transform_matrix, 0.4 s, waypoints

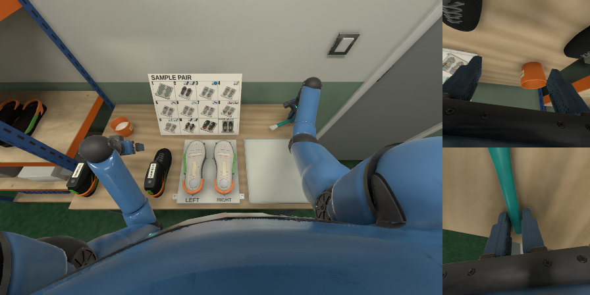R 597 -509 15, 0 0 -100, 97 25 0, 19. L 472 309 144, 51 12 -85, -3 99 13, 94. Base. Head -10 60. Camera 96 -12 702, 49 -9 -87, -18 -98 0
right matrix: -0.252 0.968 0.001 0.597 0.968 0.252 0.001 -0.509 0.001 0.001 -1.000 0.015; gripper: 0.019
left matrix: -0.860 -0.026 0.510 0.472 0.042 0.992 0.122 0.309 -0.509 0.126 -0.852 0.144; gripper: 0.094
base: 0.000 0.000 0.000
head: -0.177 1.049

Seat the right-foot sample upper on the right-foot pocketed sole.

right matrix: -0.252 0.968 0.001 0.597 0.968 0.252 0.002 -0.509 0.001 0.001 -1.000 0.019; gripper: 0.030
left matrix: -0.860 -0.026 0.510 0.472 0.043 0.992 0.122 0.309 -0.509 0.126 -0.852 0.144
head: -0.179 1.048
